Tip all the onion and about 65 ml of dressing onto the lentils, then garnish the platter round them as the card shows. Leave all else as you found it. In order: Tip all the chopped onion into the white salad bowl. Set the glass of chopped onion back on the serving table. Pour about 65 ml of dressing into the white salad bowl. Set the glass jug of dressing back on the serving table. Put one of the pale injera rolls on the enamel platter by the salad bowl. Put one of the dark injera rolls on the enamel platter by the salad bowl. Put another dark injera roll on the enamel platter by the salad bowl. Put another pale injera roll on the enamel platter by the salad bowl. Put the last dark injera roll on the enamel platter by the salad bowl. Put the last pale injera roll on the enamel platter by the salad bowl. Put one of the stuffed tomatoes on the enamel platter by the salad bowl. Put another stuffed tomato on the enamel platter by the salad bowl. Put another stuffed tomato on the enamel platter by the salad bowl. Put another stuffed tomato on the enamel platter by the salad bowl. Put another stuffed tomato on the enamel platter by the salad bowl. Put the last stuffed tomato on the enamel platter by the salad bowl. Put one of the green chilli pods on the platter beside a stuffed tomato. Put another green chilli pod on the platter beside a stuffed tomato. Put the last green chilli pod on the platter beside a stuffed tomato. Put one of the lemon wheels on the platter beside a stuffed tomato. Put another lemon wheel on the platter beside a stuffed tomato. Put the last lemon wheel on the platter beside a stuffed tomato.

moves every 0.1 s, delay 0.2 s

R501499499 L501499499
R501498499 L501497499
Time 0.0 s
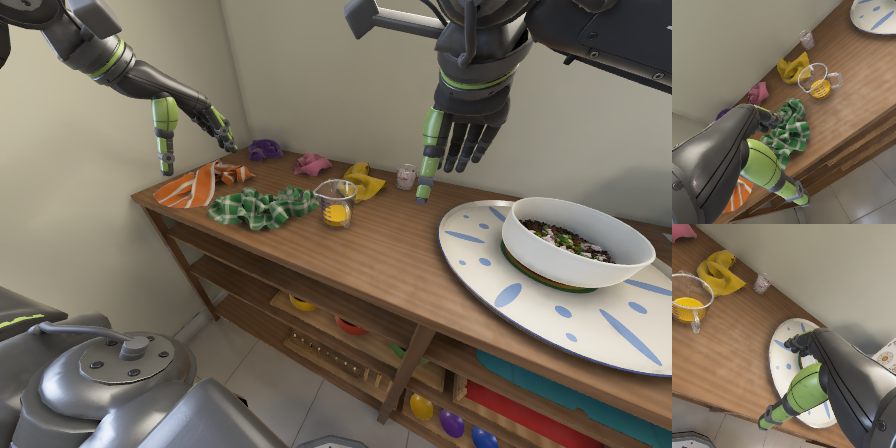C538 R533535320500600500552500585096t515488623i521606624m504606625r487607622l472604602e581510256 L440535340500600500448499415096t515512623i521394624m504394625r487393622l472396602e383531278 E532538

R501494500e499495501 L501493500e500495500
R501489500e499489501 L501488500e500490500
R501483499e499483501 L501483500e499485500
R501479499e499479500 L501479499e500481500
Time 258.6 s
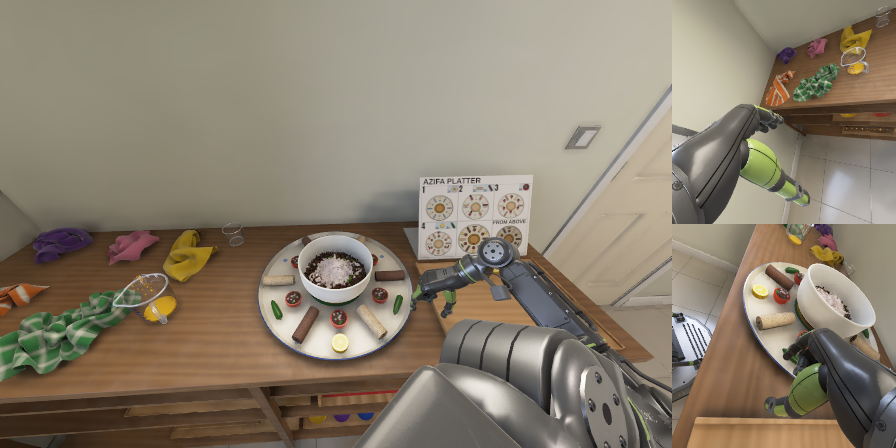C537 R567634334495599486407501536040t515509625i515584625m507543574r490540566l479539559e603600263 L370536205500600499565499424096t515512623i521394624m504394625r487393622l472396602e410532131 E460537

R541499520502519498500
R541499521502518498500
R540499522502518498500
R540499522502519498500
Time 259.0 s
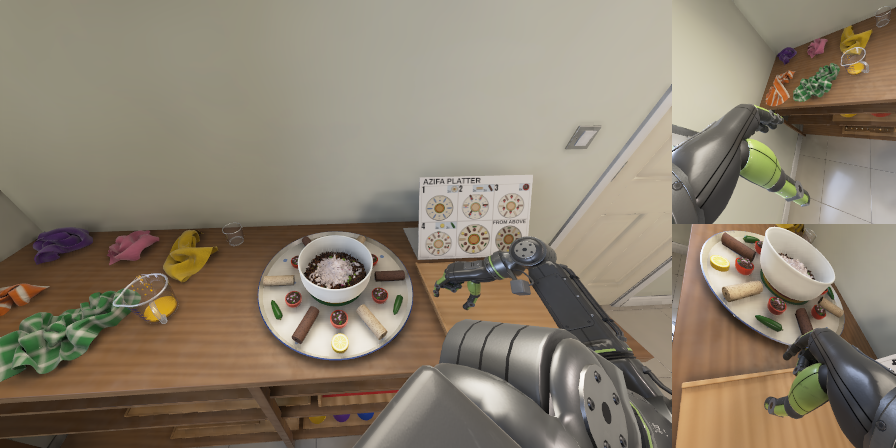C537 R582634341494599490418501558040t515509625i515584625m507543574r490540566l479539559e603599262 L370536205500600499565499424096t515512623i521394624m504394625r487393622l472396602e410532131 E460537

R540498523502519498500
R539498524502519497500
R538498525502519497500
R537499526502519497500
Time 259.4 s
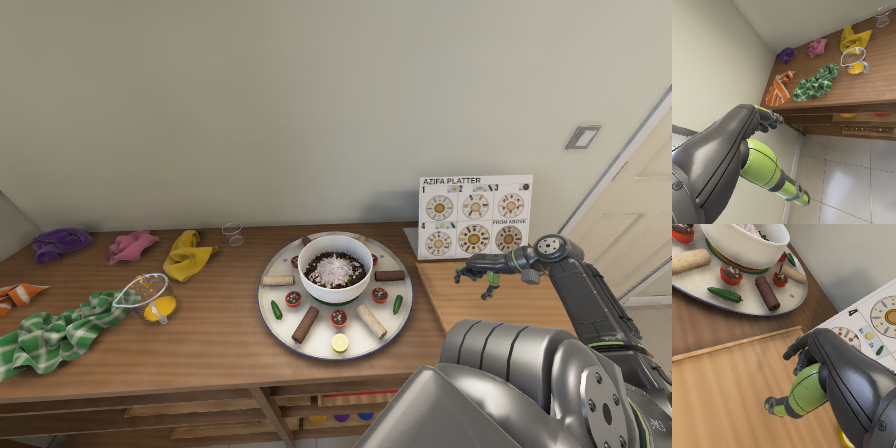C537 R600633351494600494438501578040t515509625i515584625m507543574r490540566l479539559e604598266 L370536205500600499565500424096t515512623i521394624m504394625r487393622l472396602e410532131 E460537

R536499528502518497500
R536498530502518497500e504490520
R535498531501519497500
R534498532501519497500
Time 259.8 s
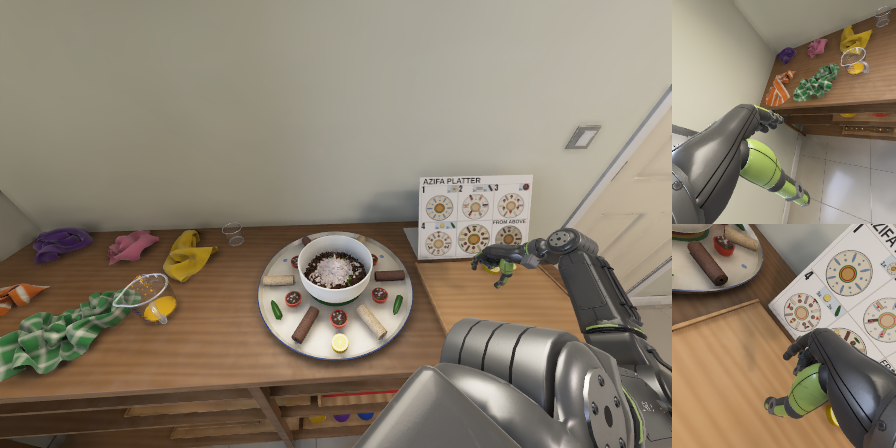C537 R618633364496600498465500594040t515509625i515584625m507543574r490540566l479539559e605595273 L370536205500600499565499424096t515512623i521394624m504394625r487393622l472396602e410532131 E460537

R532498533501518497500
R531499531501517497500
R522504523501513497500
R512510513501507498500
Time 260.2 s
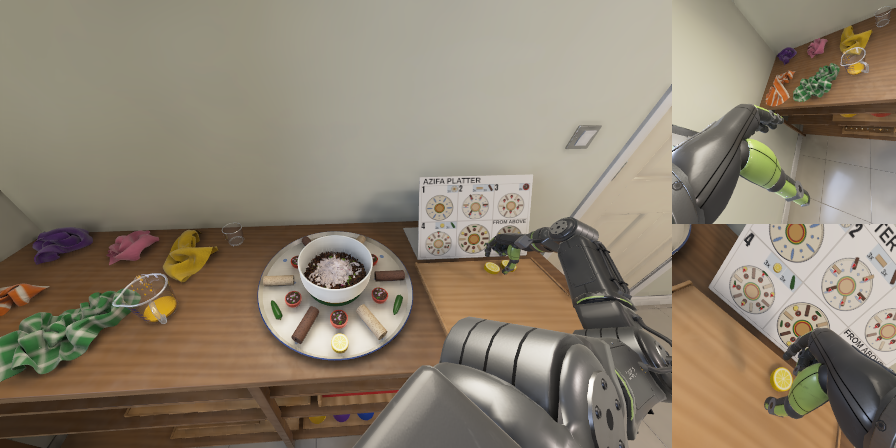C537 R631633376498600500488500599040t515509625i515584625m507543574r490540566l479539559e605590286 L370536205500600499565499424096t515512623i521394624m504394625r487393622l472396602e410532131 E460537

R505509506501503498500
hold
hold
R498499500500500500500
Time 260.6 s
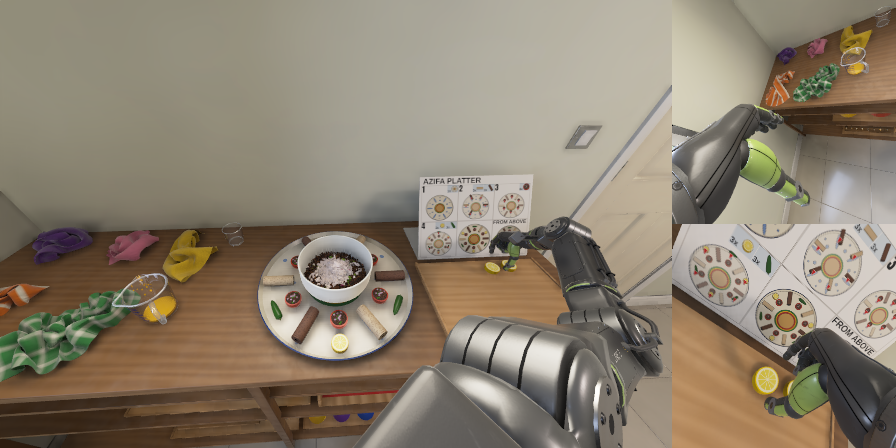C537 R635636379500600501494499600040t515509625i515584625m507543574r490540566l479539559e604590289 L370536205500600499565499424096t515512623i521394624m504394625r487393622l472396602e410532131 E460537

hold
R498503500
R498511500
R499519500
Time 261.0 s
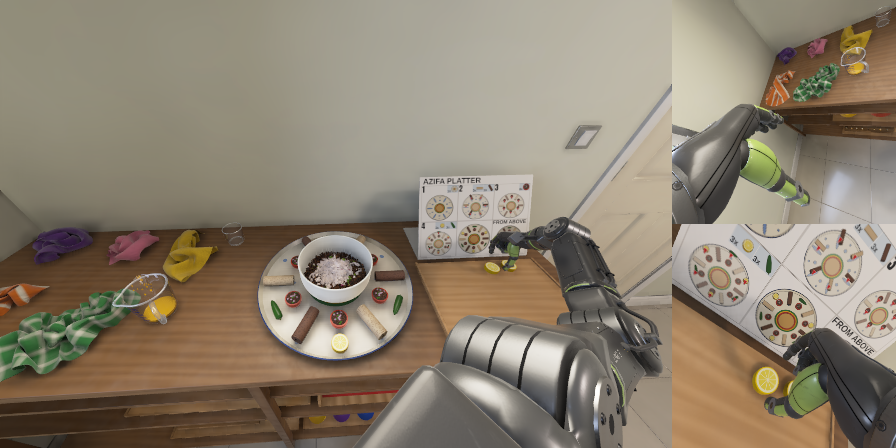C537 R635637379500600501495499600040t515509625i515584625m507543574r490540566l479539559e604590289 L370536205500600499565499424096t515512623i521394624m504394625r487393622l472396602e410532131 E460537

R499521501
R499517500
R499508500
hold
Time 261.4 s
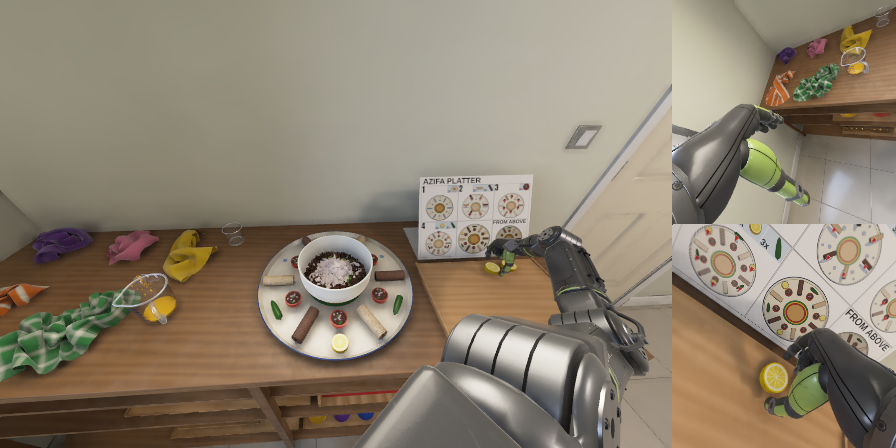C537 R635645379500600500495500600040t515509625i515584625m507543574r490540566l479539559e602593290 L370536205500600499565499424096t515512623i521394624m504394625r487393622l472396602e410532131 E460537

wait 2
R499499500
Rt500504500i500495500
R499500500
R498501500i500495500
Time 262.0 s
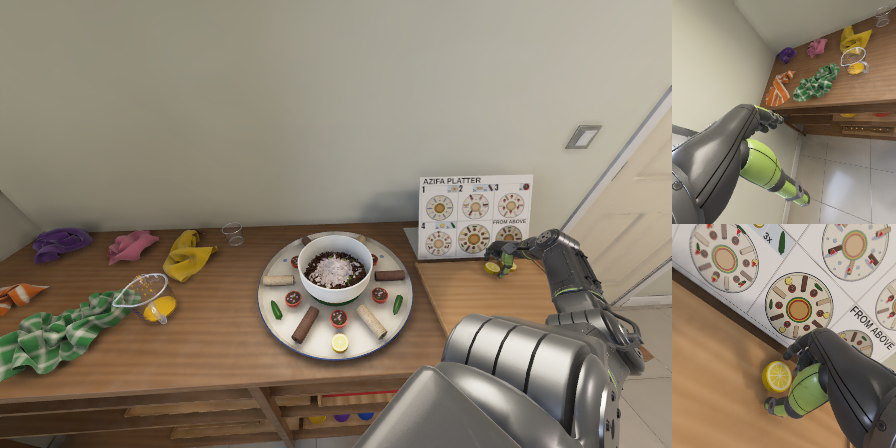C537 R635646379500600501495499600037t515510625i515582625m507543574r490540566l479539559e602593290 L370536205500600499565499424096t515512623i521394624m504394625r487393622l472396602e410532131 E460537

Rt500503500i500495500
Rt500503500i500495500
Rt500503500i500495500
Rt500504500i500495500
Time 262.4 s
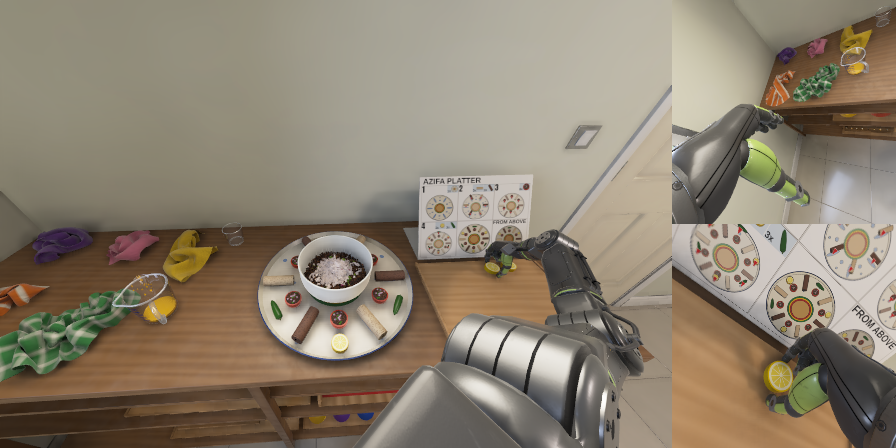C537 R634646379500600501495499600031t515514625i515576625m507543574r490540566l479539559e602593290 L370536205500600499565499424096t515512623i521394624m504394625r487393622l472396602e410532131 E460537

Rt500504500i500495500m499500501
Rt500505500i500495500
Rt501503499i501496499
R499495501t500507499i501493499m500500497r500500497l500500497
R499485501l501500497
